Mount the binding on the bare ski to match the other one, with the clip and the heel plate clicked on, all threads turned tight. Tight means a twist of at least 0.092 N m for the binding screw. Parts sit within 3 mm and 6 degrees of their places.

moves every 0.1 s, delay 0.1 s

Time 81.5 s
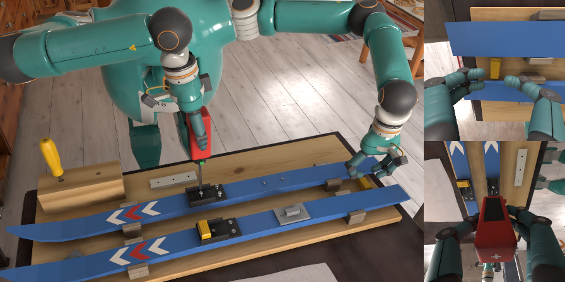C541 R493625396517599504474501596035t500473645i512525647m488525647e412586404 L595673412499600501402499479029t500524630i512478631m488477631e600603485

hold
hold
R500501499502500500500
R501503499503500500500
R501505499
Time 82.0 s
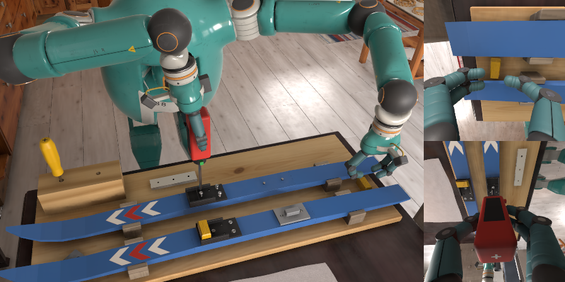C541 R493625396517598506474499597035t500473645i512525647m488525647e412587404 L595673412499600501402499479029t500524630i512478631m488477631e600603485

R500505500501500500500
R499504500
R499504500
R500504500
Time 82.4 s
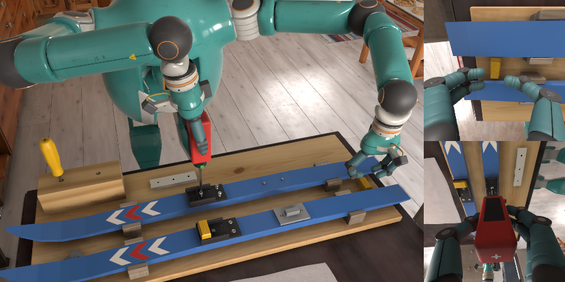C541 R493628396517598507474497596035t500473645i512525647m488525647e412588404 L595673412499600501402499479029t500524630i512478631m488477631e600603485

R500505501
R500507501
R499508500
hold
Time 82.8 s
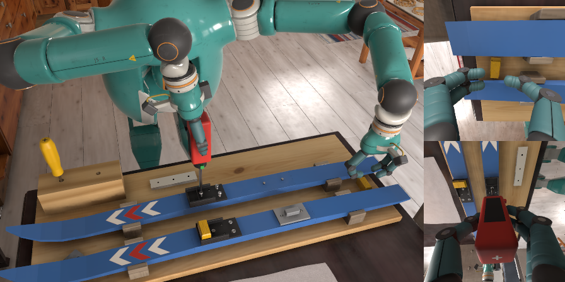C541 R493628396518598507474498596035t500474645i512526647m488526647e411589403 L595673412499600501402499479029t500524630i512478631m488477631e600603485

R500507499
R500507499t500535484i500470488m500470488
hold
hold
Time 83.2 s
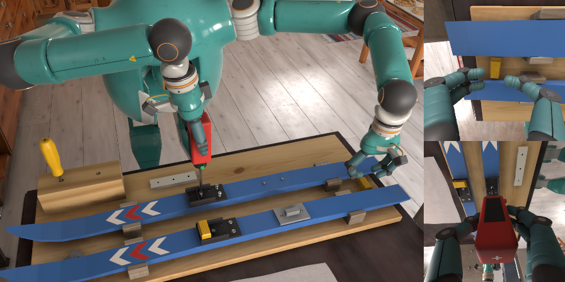C541 R493629396518598507474498596035t500473645i512526647m488526647e411589403 L595673412499600501402499479029t500524630i512478631m488477631e600603485

R499507500
R499508500
hold
R499508499
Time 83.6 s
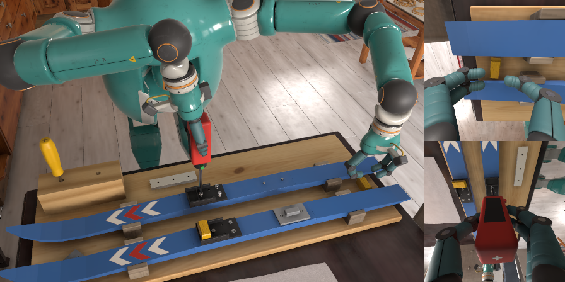C541 R493629396518598507474498596035t500473645i512526647m488526647e411589403 L595673412499600501402499479029t500524630i512478631m488477631e600603485

R500508499
R500509499
hold
R499509499
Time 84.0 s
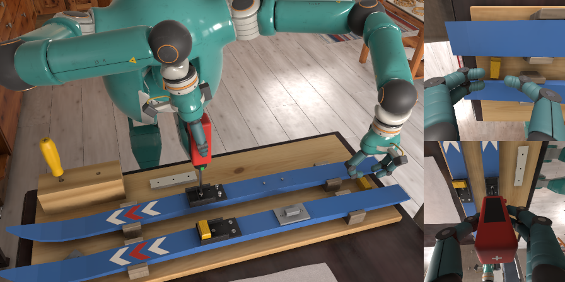C541 R493629396518598507474498596035t500473645i512526646m488526647e411590403 L595673412499600501402499479029t500524630i512478631m488477631e600603485

R499509499
R499509500
R499510500
hold
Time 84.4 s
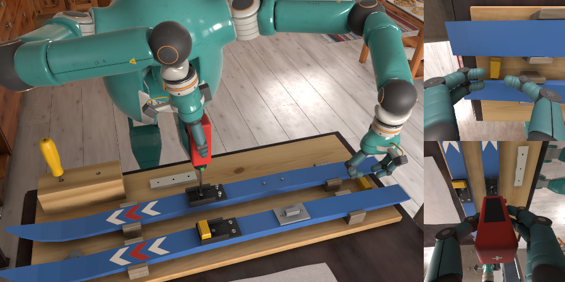C541 R493630396518598507474498596035t500473645i512526646m488526647e411590403 L595673412499600501402499479029t500524630i512478631m488477631e600603485

R499510499
hold
R499510499
hold
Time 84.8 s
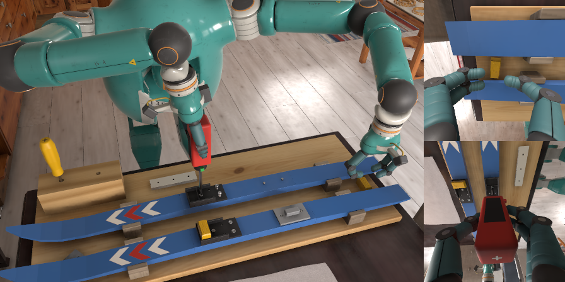C541 R493630396518598507474498596035t500473645i512526646m488526647e411590403 L595673412499600501402499479029t500524630i512478631m488477631e600603485

hold
hold
hold
hold
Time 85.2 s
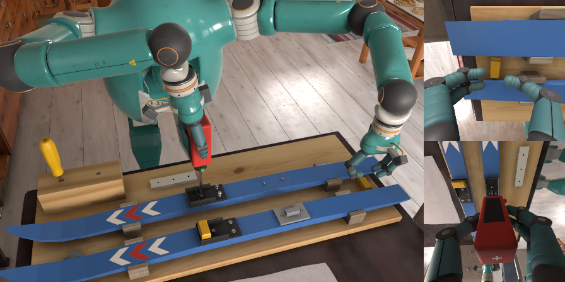C541 R493630396518598507473498596035t500473645i512525646m488526647e411590403 L595672412499600501402499479029t500524630i512478631m488477631e600603485

hold
R499510499
hold
R499509499
R499504499
R499497499
